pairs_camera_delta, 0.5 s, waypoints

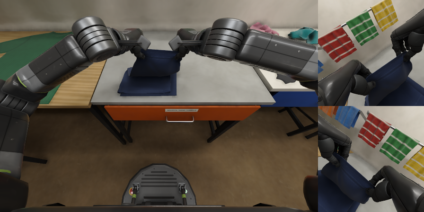R 69 -202 457, -20 20 96, -18 -97 16, 0, tips 16 37 124, 21 50 126, 7 50 126, -13 48 122, -27 49 109. L -63 -204 458, 21 20 96, -19 97 -16, 0, tips 15 -39 124, 22 -54 127, 2 -50 126, -13 -46 122, -28 -49 109. Base. Head 0 49. Camera 631, 0 -54 -84

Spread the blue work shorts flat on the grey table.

R: position x=+0 y=-1 z=+2 rotation rx=-0.3 ry=+0.0 rz=+0.0 thumb thumb_x=+4 thumb_y=+39 thumb_z=-21 index index_x=-2 index_y=-24 index_z=-12 middle middle_x=-3 middle_y=-13 middle_z=-7 ring ring_x=+0 ring_y=+0 ring_z=-1 little little_x=+0 little_y=-1 little_z=+0 | L: position x=+0 y=-1 z=+2 rotation rx=-0.3 ry=+0.0 rz=+0.0 thumb thumb_x=+5 thumb_y=-37 thumb_z=-21 index index_x=-3 index_y=+28 index_z=-14 middle middle_x=+4 middle_y=+12 middle_z=-7 ring ring_x=+0 ring_y=-1 ring_z=+0 little little_x=+0 little_y=+0 little_z=+0 | base forward=+1 left=+0 turn_left=+0.0
